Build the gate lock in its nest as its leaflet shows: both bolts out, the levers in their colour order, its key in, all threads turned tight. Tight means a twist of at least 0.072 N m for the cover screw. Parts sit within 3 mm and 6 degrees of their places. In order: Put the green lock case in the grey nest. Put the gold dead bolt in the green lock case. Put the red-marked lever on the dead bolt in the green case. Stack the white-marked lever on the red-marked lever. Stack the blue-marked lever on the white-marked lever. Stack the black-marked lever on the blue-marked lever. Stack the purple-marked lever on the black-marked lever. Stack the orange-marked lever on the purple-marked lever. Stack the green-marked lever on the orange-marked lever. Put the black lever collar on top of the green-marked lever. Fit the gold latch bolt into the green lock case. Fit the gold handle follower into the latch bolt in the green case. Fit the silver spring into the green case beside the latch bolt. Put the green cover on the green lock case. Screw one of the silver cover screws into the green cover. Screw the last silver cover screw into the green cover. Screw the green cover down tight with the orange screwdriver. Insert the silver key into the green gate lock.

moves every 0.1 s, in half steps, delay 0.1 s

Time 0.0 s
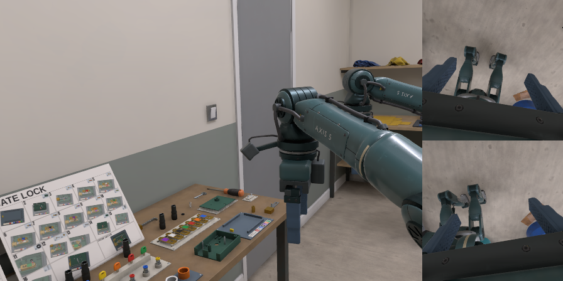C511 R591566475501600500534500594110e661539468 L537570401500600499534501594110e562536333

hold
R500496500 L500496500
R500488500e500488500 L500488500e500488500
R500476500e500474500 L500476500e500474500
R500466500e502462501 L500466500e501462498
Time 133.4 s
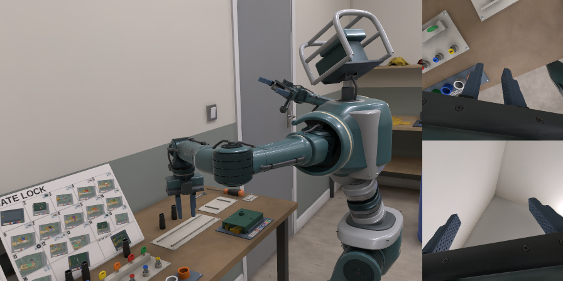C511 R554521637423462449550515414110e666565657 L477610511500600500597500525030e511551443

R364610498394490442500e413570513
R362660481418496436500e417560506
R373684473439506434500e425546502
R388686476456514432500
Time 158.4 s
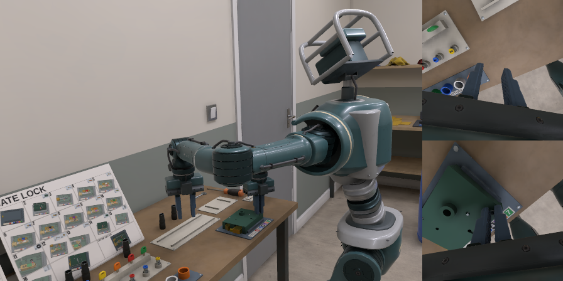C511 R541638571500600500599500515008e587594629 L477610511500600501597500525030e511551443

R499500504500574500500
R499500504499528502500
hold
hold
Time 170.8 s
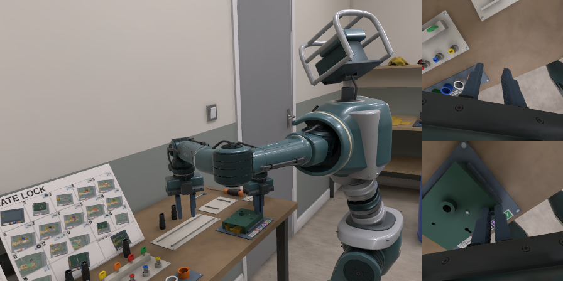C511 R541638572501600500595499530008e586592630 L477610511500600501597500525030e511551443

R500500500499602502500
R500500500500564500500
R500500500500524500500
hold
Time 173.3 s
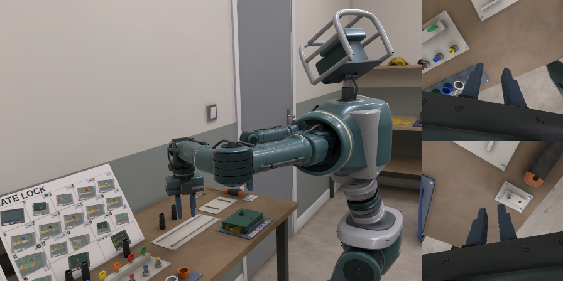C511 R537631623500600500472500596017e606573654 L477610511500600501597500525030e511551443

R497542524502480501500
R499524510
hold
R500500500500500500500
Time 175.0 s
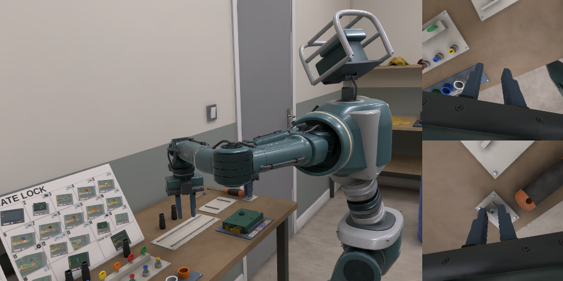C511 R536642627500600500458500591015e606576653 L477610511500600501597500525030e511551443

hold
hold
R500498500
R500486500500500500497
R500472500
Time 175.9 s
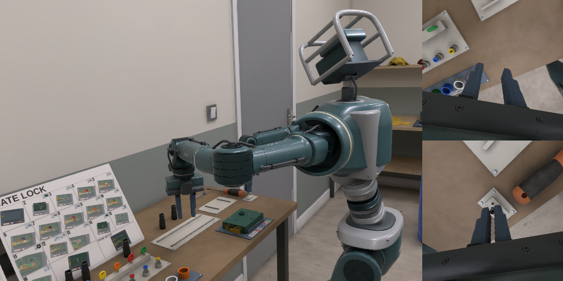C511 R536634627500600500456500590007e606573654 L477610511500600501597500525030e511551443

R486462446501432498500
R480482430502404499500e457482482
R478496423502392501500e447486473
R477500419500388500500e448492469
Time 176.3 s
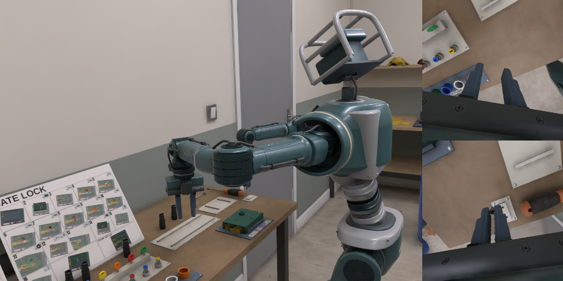C511 R533627615500600500416500554007e597569650 L477610511500600500597500525030e511551443

R477502417500388500500e447496465
R478500415502388501500
R477500417502390501500
R477500419502390501500
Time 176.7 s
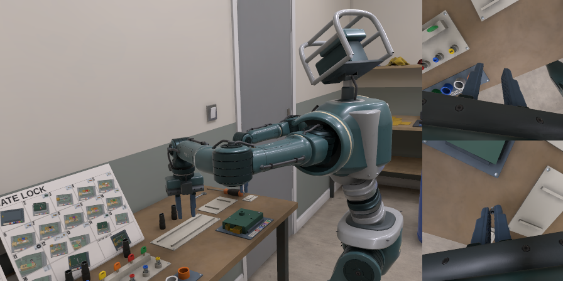C511 R528627597500600500403500476007e586568642 L477610511500600500597500525030e511551443

R477500417500388500500
R477500417500388500500
R477500417499390502500e453488446
R477500419499390502500
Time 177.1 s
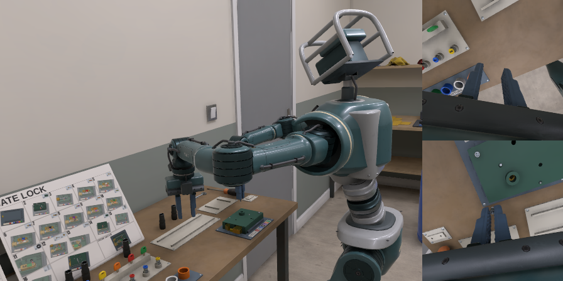C511 R523627580501600500451501413007e575567631 L477610511500600500597500525030e511551443

R478502421501388502500
R481508426502394501500
R483524441500418500500
R489538458500448500500
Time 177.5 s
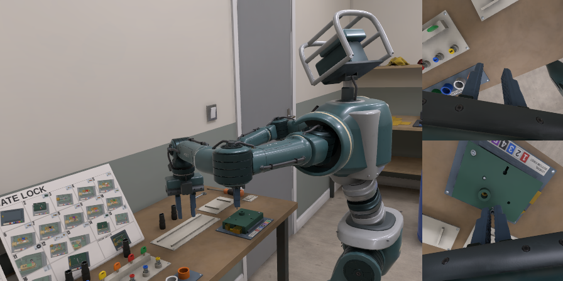C511 R519628564500600501526500404007e568567618 L477610511500600500597500525030e511551443

R496532478499474502500
R498512493
hold
hold
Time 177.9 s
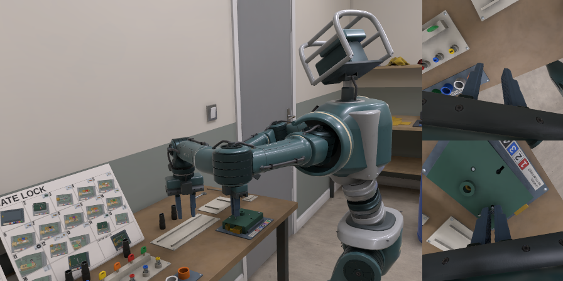C511 R518633560500600500543500410007e567569616 L477610511500600501597500525030e511551443

hold
hold
R501500498500498500500
R501502498500496500500
hold
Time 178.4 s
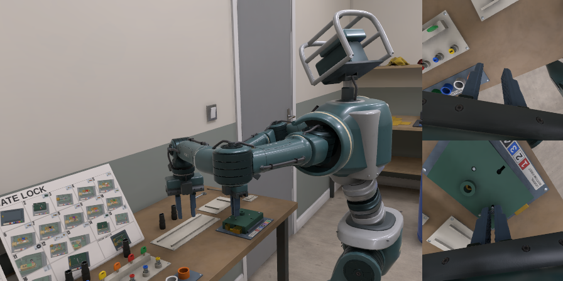C511 R518633560500600500544500410007e567569616 L477610511500600501597500525030e511551443

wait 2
R500502500
hold
R500506500
R500508500
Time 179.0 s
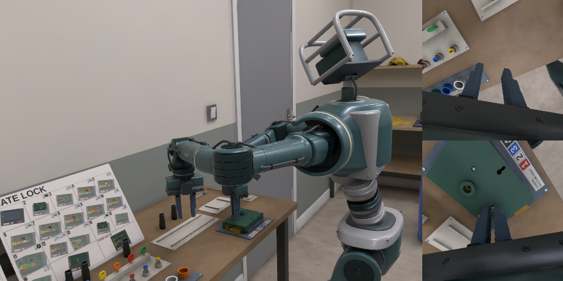C511 R518634560500600500544500410007e567569616 L477610511500600501597500525030e511551443

R500510500
R500508500
hold
hold
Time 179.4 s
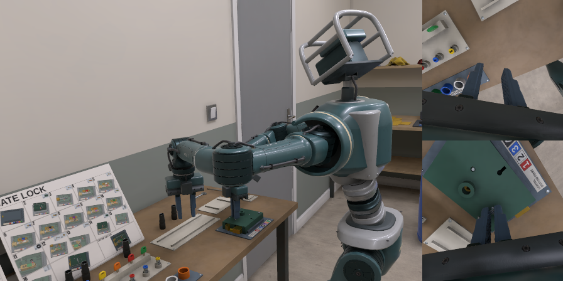C511 R518636560500600500544500410007e567570615 L477610511500600501597500525030e511551443

hold
R500502500
R500504500
R500506500
R501506498500506500500
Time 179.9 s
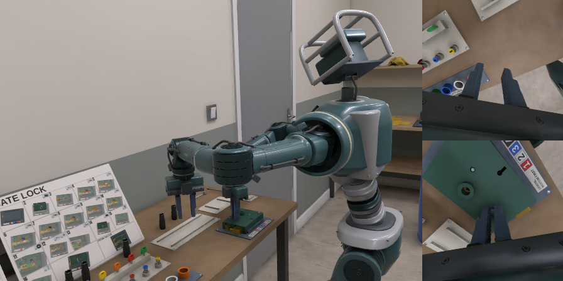C511 R518636560500600500544500410007e567570615 L477610511500600501597500525030e511551443

R500504500500546500500e499500498
R500502500498590499500
R500502500499612498500
R500502500499618498500
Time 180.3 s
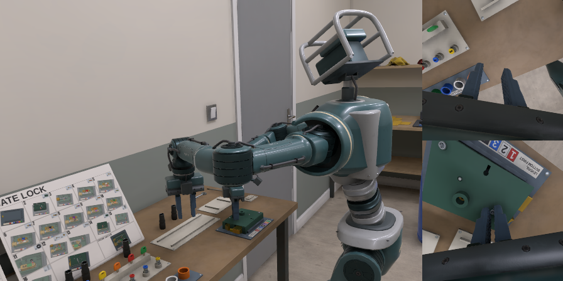C511 R518637560500600500492500400007e567572615 L477610511500600501597500525030e511551443

R500502500498618499500
R500502500498618499500e502512499
R500502500498618499500
R500502500498616499500
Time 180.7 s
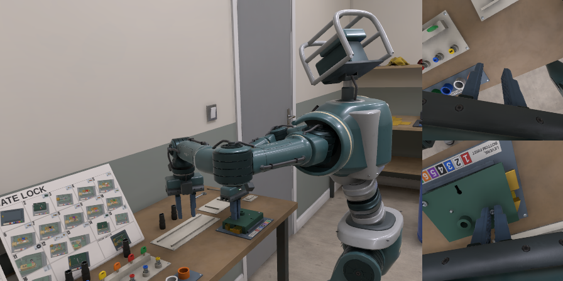C511 R518637560500600500419500441007e568574615 L477610511500600501597500525030e511551443

R500502500498616499500
R500502500499616498500
R500502500499616498500e503514497
R500502500498618499500
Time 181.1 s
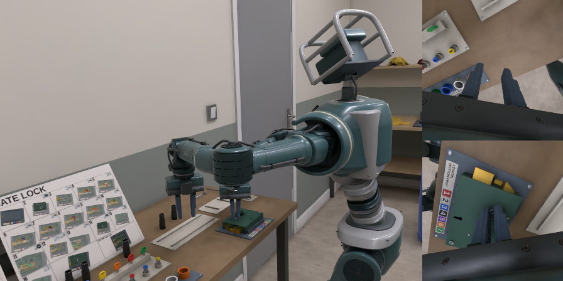C511 R518637560500600500402500521007e569578614 L477610511500600501597500525030e511551443

R500502500498618499500
R498502499498616499500
R498502499499618498500
R498502499498618499500e504518493
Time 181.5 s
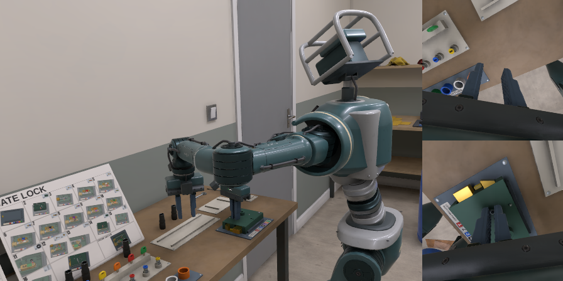C511 R518637559500600500452500588007e570583613 L477610511500600501597500525030e511551443

R498502499498618499500
R499502502498616499500
R499502502498616499500
R498502501498618499500
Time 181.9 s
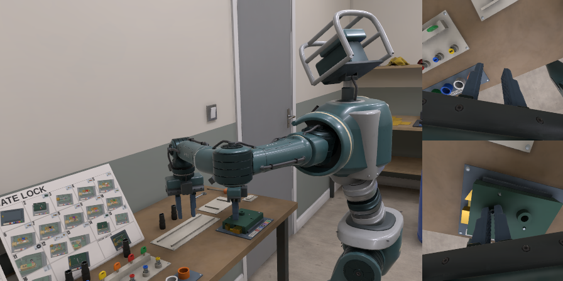C511 R518637559500600500535500594007e572587611 L477610511500600501597500525030e511551443

R498502501498616499500e508522488
R498502501498618499500
R499502502500618500500
R499502502500618500500e508522486
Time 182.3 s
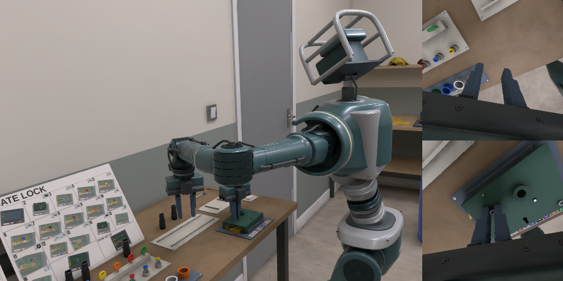C511 R518637559500600500593500536007e574593608 L477610511500600501597500525030e511551443

R499502502498618499500e504508495
R499502502498610499500
R499502502500570500500
R499502502500528500500
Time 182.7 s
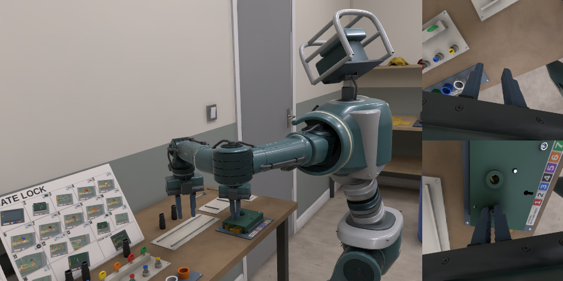C511 R518637559500600500594500465007e575595606 L477610511500600501597500525030e511550443

hold
hold
R499504502500492500506
R499504502502480501500
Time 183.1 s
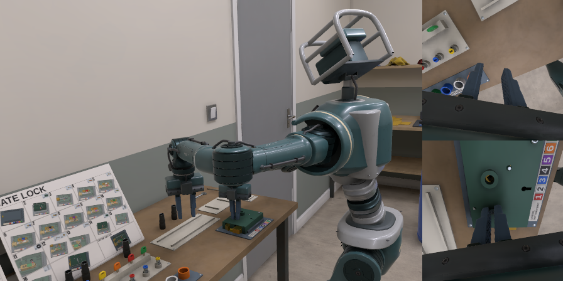C511 R518637559500600500593500464012e575595606 L477610511500600501597500525030e511550443

R500502500502442501500
R501500498502402501500e489474518
R500500500500382500500
R498500499500378500500
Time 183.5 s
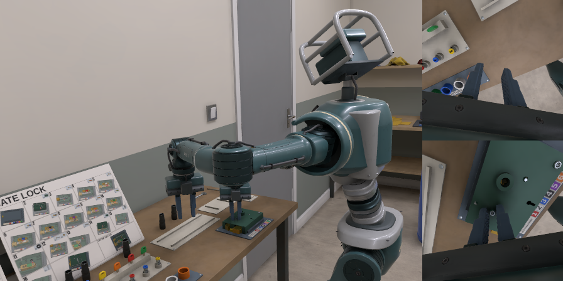C511 R518637560500600500597500524013e573591609 L477610511500600501597500525030e511551443

R500500500500380500500
R500498500502380501500e490470514
R500498500502378501500
R500500500502380501500
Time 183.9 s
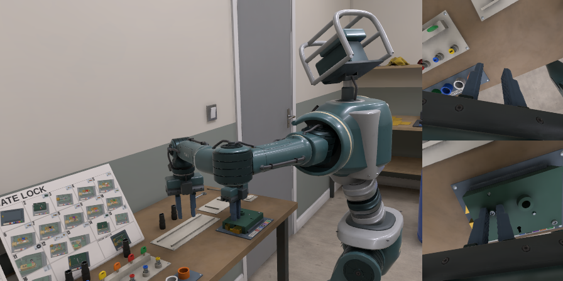C511 R518637560500600500543500590013e571585612 L477610511500600501597500525030e511551443

R500500500500380500500
R501500498500378500500e493474511
R500500500502378501500
R500500500502380501500
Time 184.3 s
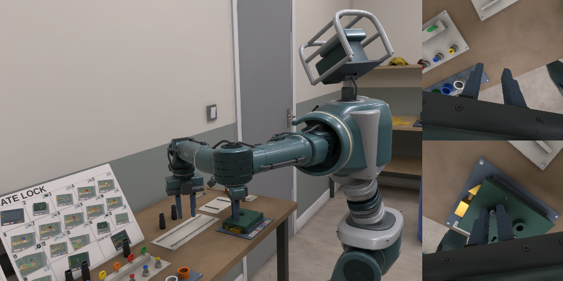C511 R518637560500600500458500591013e570580614 L477610511500600500597500525030e511551443

R500500500500380500500
R500500500500378500500
R500500500502378501500e495476505
R498498499501380502500
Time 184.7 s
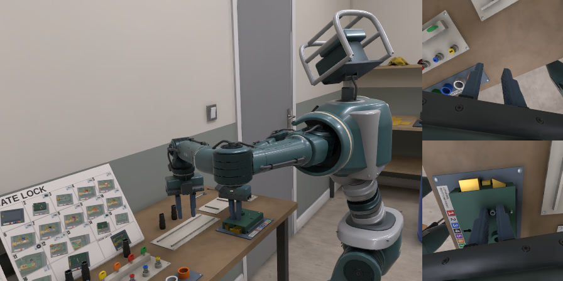C511 R518637560500600500403500526013e568577614 L477610511500600501597500525030e511551443

R500500500499378502500
R502500501500380500500
R500500500502378501500
R499500498502378501500e494480498
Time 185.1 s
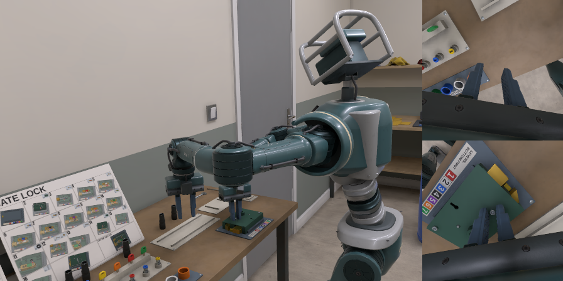C511 R518637560500600500419500441013e568574615 L477610511500600501597500525030e511551443

R500500500502380501500
R500500500501380502500
R500500500499380502500
R500500500500380500500
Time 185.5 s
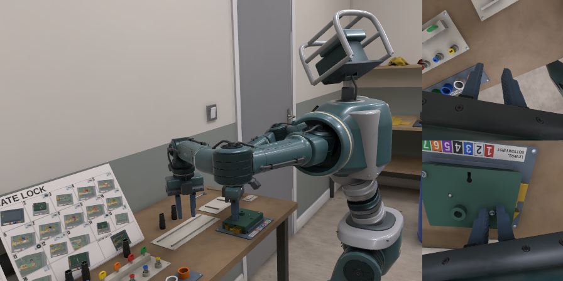C511 R518637559500600500494500400013e567571615 L477610511500600501597500525030e511551443

R500500500502380501500e496484499
R501500498502386501500
R500500500500428500500
R500500500
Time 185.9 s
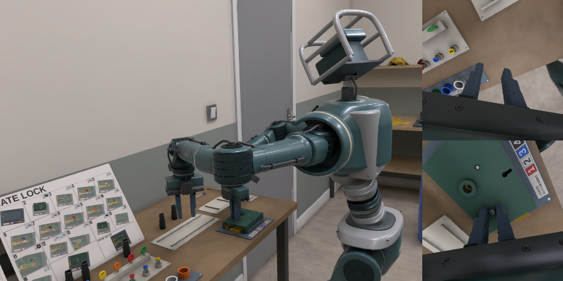C511 R518637559500600500563500422013e566568615 L477610511500600501597500525030e511551443

R500500500500496500500
hold
R500500500500508500486
R500500500500550500500
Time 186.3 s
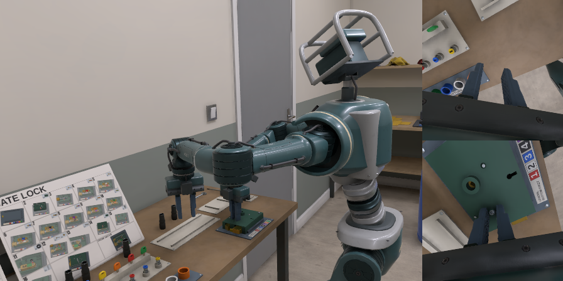C511 R518637560500600500563500422009e566569615 L477610511500600501597500525030e511551443

R500500500498596499500
R500500500498616499500e502510501
R502500501498622499500
R502500499498622499500
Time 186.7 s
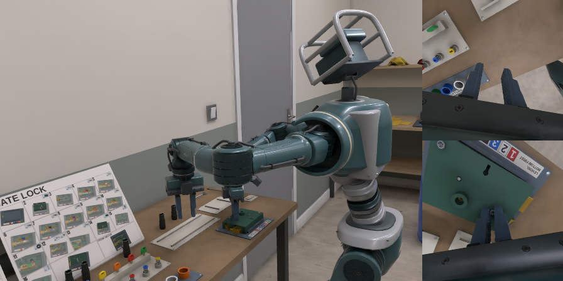C511 R517637560500600500491500400008e567571615 L477610511500600501597500525030e511551443

R501500498499624498500e502510499
R501500498499622498500
R501500498498620499500
R501500498498622499500
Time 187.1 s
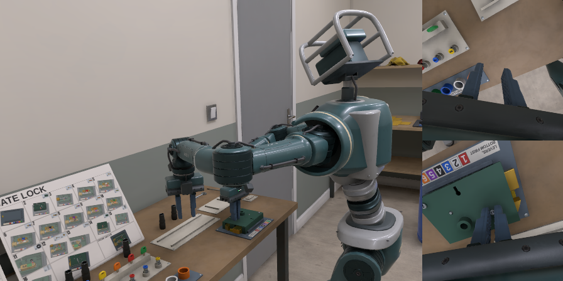C511 R518637560500600500417500444008e568573615 L477610511500600501597500525030e511551443

R501500498498624499500e504512499
R501500498498622499500
R501500498498622499500
R499500498496622499500
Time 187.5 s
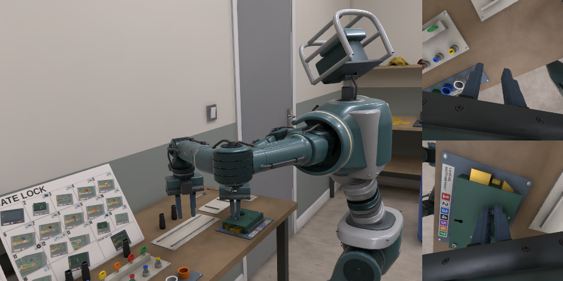C511 R518637560500600501404500530008e569576614 L477610511500600501597500525030e511550443

R499500498496622499500
R499500498498620499500e505516497
R498500499498622499500
R498500499498622499500
